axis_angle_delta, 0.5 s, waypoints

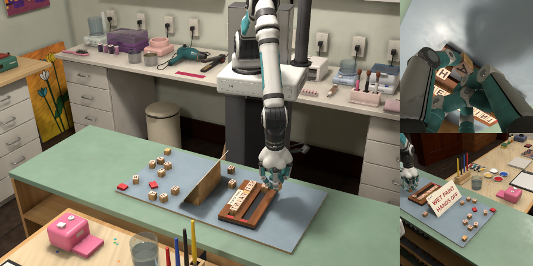R 544 234 76, -9 3 -100, 92 -39 -9, 18, tips 0 -25 148, -14 4 119, 7 10 148, -7 11 148, 20 7 92. Base. Camera 1795 496 927, -82 -34 -46, -37 93 -4

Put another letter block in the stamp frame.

position: -0.3 -3.6 0.4; rotation: 0.02 0.02 -1.00 52.1; gripper: 0.3; thumb: 0.0 0.8 -0.3; index: -0.3 0.1 -0.4; middle: -0.3 -0.5 -0.3; ring: 0.3 -0.5 -0.3; little: 0.0 0.0 0.1
base: 0.0 0.0 0.0
